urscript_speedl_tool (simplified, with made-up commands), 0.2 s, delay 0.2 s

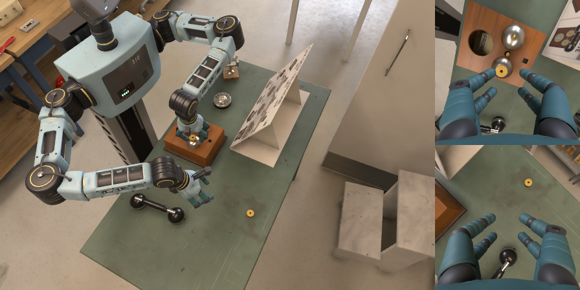R -95 949 411, 40 91 13, 30 0 -96, 36, tips 19 -26 131, 19 26 131, -19 26 131, -19 -27 131. L -132 938 630, 2 99 15, 99 0 -13, 37, tips 19 27 131, 19 -26 131, -19 -26 131, -19 27 131. Base. Camera 1953, -4 85 53, 100 5 0

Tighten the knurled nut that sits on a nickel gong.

right: speedl(in_tool([0.000, 0.000, 0.000, 0.00, 0.00, 0.00]), a=5)
right: rq_move(172)
right: set_thumb([0.000, 0.000, 0.000])
right: set_index([0.000, 0.000, 0.000])
right: set_middle([0.000, 0.000, 0.000])
right: set_ring([0.000, 0.000, 0.000])
left: speedl(in_tool([-0.005, 0.001, 0.007, 0.08, -0.22, -1.17]), a=5)
left: rq_move(171)
left: set_thumb([0.000, 0.000, 0.000])
left: set_index([0.000, 0.000, 0.000])
left: set_middle([0.000, 0.000, 0.000])
left: set_ring([0.000, 0.000, 0.000])
set_base([0.000, 0.000, 0.00])
